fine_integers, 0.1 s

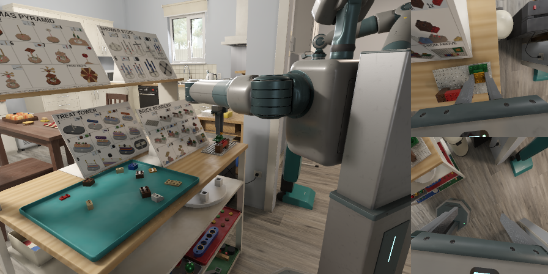R 460 -390 305, 0 0 -100, 0 -100 0, 128. L 740 36 76, 0 0 -100, 60 -80 0, 31. Base. Camera -431 671 458, 87 -40 -30, -42 -91 -1
46023,-38978,30461,-31394,-8,34,12800,73960,3553,7631,29807,9887,48,3131,0,0,0

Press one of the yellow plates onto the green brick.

46027,-38946,30471,-31406,-8,17,12800,73943,3746,7524,29803,9889,44,2848,2,1,-2
